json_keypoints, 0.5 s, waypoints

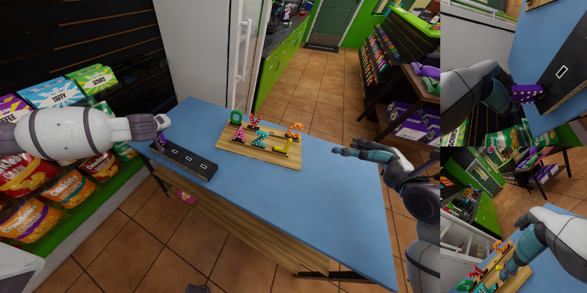R 648 -346 226, 65 66 -37, 64 -74 -20, 119, tips 21 -14 152, 30 130 154, 6 130 155. L 646 451 129, 20 66 -72, -96 27 -1, 13, tips 21 -37 153, 34 -70 155, 9 -71 154. Base. Head 14 49. Camera 206 18 624, 63 15 -76, 24 -97 0
{"right": {"points": [570.0, -425.7, 271.0, 603.0, -294.5, 240.3, 692.3, -397.3, 212.3], "thumb": [21.3, -13.6, 151.9], "index": [29.9, 129.6, 153.6], "middle": [5.8, 130.3, 154.5]}, "left": {"points": [622.2, 372.2, 216.3, 629.8, 456.0, 129.1, 661.6, 447.0, 129.5], "thumb": [20.9, -36.9, 153.3], "index": [33.8, -69.9, 155.0], "middle": [8.6, -70.9, 154.1]}, "base": [0.0, 0.0, 0.000], "head": [0.239, 0.859]}

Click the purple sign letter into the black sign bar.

{"right": {"points": [571.2, -426.7, 271.5, 603.6, -295.4, 240.8, 693.5, -397.7, 212.9], "thumb": [21.2, -13.5, 151.9], "index": [30.0, 129.5, 153.6]}, "left": {"points": [622.0, 372.3, 210.3, 636.1, 454.2, 123.1, 655.3, 448.7, 123.4], "thumb": [23.9, -60.9, 146.3], "index": [30.8, -56.9, 150.0], "middle": [7.6, -60.9, 150.1]}, "base": [0.1, 0.0, 0.000], "head": [0.239, 0.858]}
